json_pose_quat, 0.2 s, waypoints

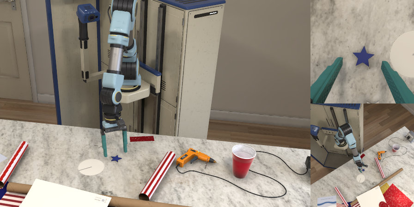R 495 -418 30, 20 -5 -98, -25 -97 0, 76. Camera 1566 -1112 966, -67 56 -48, 62 78 4
{"arm": {"position": [0.495, -0.418, 0.030], "rotation": [0.013, 0.987, -0.125, 0.102], "gripper": 0.076}}

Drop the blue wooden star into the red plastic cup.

{"arm": {"position": [0.496, -0.420, 0.018], "gripper": 0.036}}
